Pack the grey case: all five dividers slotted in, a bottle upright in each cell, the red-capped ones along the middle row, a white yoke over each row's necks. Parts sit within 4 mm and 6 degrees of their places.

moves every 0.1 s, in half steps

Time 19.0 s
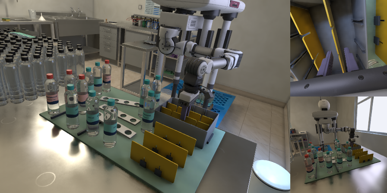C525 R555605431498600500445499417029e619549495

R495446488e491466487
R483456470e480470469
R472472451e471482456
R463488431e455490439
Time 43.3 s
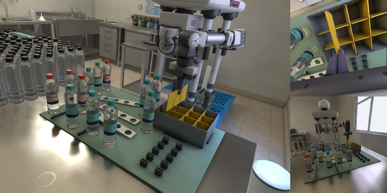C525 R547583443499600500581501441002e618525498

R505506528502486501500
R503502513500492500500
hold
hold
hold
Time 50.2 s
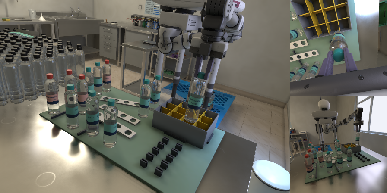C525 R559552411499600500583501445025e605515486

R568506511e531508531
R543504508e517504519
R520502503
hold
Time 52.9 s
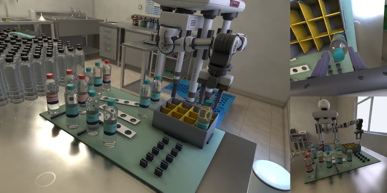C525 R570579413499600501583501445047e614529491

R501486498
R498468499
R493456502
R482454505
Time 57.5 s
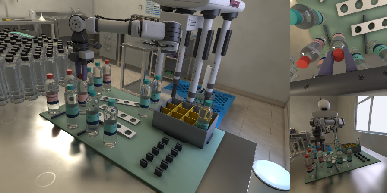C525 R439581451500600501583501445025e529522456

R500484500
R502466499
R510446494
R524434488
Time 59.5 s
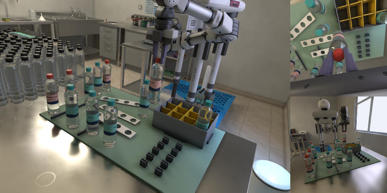C525 R522550438499600501583501445025e599515479

R608502493e563526551
R607502490e557506562
R606504486e548490565
R605504482e540500557
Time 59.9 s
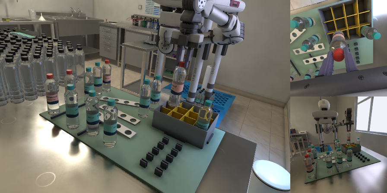C525 R546551436499600501583501445025e611517492

R604506477e534516543
R601508472e526504541
R597506467e517488536
R586504466e510494524
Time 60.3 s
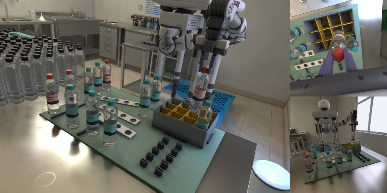C525 R568553430499600501583501445025e617518501

R566504471e506504510
R541502480e503506503
R517498490e502502501
hold
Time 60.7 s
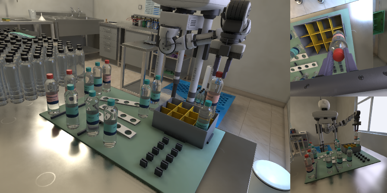C525 R578554425499600500583501445025e618519502

hold
hold
R500506500
R498518499
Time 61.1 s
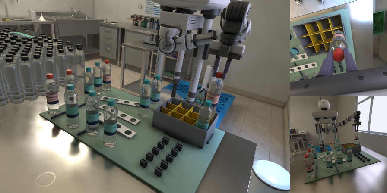C525 R578555425499600500583501445025e618519502

R498526499
R500530500
R500530500e505512504
R500530500e505512504
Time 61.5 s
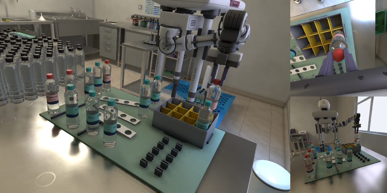C525 R578562425499600500583501445025e619523502

R500540500e506516502
R500550500e508524502
R499556502e510530503
R499556502e508526502
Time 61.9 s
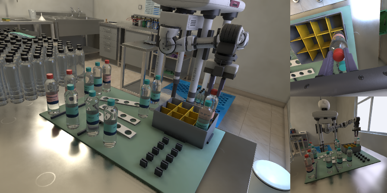C525 R578574425499600500583501445025e621528503

R500544500
R500530500500500500522
R499514502
hold
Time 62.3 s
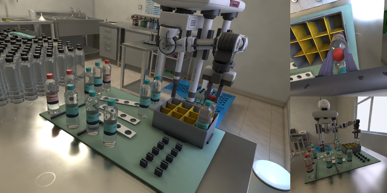C525 R578579425499600500583501445025e622531503

hold
hold
hold
hold
hold
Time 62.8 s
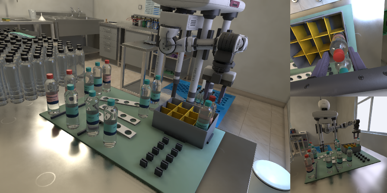C525 R578580425499600500583501445047e622531503

R501484498
R500466500
R494454507
R483452516e496474505
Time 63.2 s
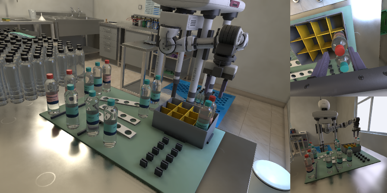C525 R577572426499600500583501445047e621529503

R464464533e499472512
R446478551e502480515
R434486565e503488513
R426490571e501484513
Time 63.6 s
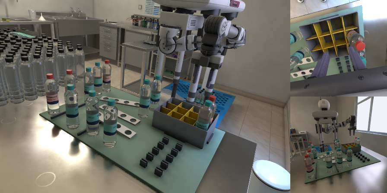C525 R565567438499600500583500445047e621524506

R423494574e498482508
R423496574e497484503
R421500573e493484496
R421506575e490482491
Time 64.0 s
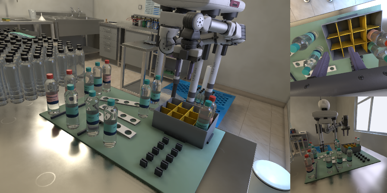C525 R548567454500600500583500445047e620520507

R421510573e485480486
R423512574e483482479
R426514571e478480473
R432514564
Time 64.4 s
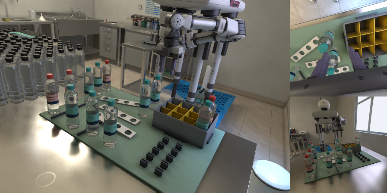C525 R532570470500600500583500445047e616515502

R449512548e481504464
R467508530e487524463
R484504514e494522476
hold
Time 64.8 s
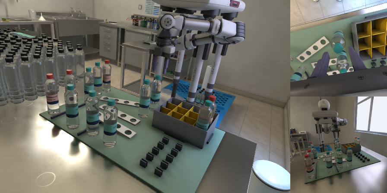C525 R526571475500600501583501445047e613517495

hold
hold
R498516499
R498532499
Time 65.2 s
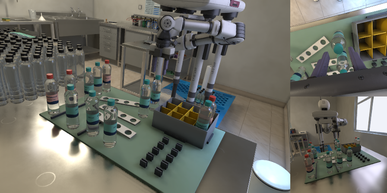C525 R525573475500600501583501445047e613518495

R499542502
R500540500500500500460
R500526500500500500460
R500512500499500502460
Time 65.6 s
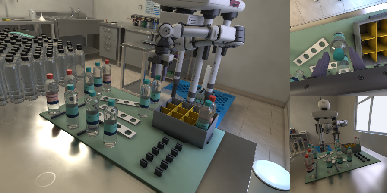C525 R525580476500600501583501445047e614521493

hold
R500500500500500500500
R500500500501500498465
hold
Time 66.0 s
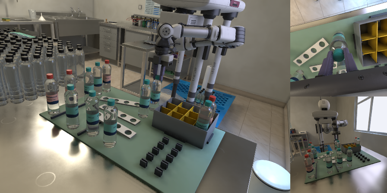C525 R525581476499600501583501445025e614522493

R500500500500500500500
hold
R500500500
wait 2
R500488500
R500474500e500482508
R500454500
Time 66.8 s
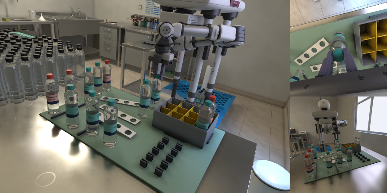C525 R525578476499600501583501445025e614520494

R500432500
R503418497
R508416492
R515424483e500476516
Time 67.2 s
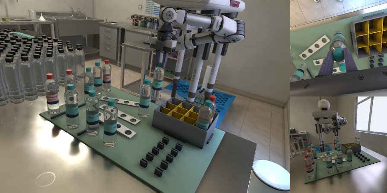C525 R526562475500600501583501445025e613515496

R521438479
R521458479
R517476484
R509488490
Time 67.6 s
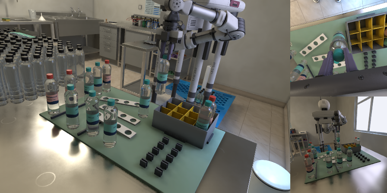C525 R531553471499600501583501445025e614514499

hold
R500498500
hold
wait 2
B500498505
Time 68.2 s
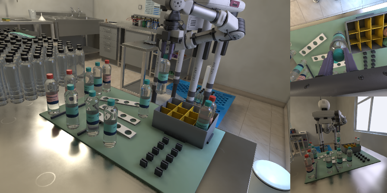C525 R531552470499600501583501445025e614514499

B500493518
B500486536
B500481548
B501480550
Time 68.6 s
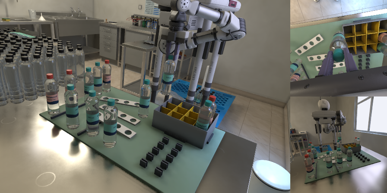C525 R538552469499600501588501453025e618514506

B501483542
B500489527
hold
hold
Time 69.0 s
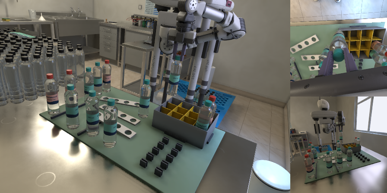C525 R544552469499600501592501461025e621514513

hold
hold
hold
R515496492500502500500
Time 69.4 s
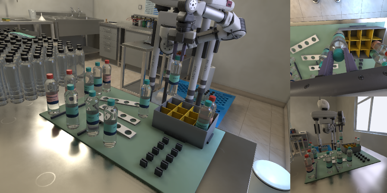C525 R544552469499600501592501461025e621514512

R531494480500504500500
R553490467500506500500
R572488458500508500500e517522521
R587492450500510500500e512500539
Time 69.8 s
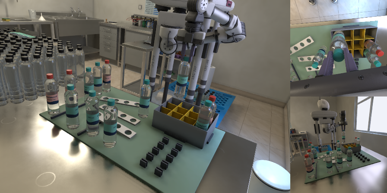C525 R555551462499600501590501456025e624518515

R592494447500510500500e509498534
R593498443500510500500e506496524
R588504439500510500500e500490515
R579508435498510499500e499500496
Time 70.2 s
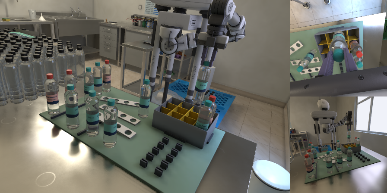C525 R575551450498600501586502449025e625517520

R568510434498510499500e498510479
R548508447
R529504464501504498500
R513500483
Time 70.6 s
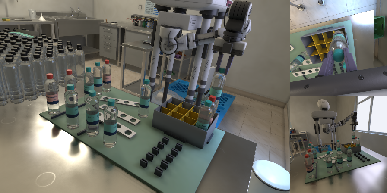C525 R586553438499600501584501445025e624519516

hold
hold
hold
R498508499
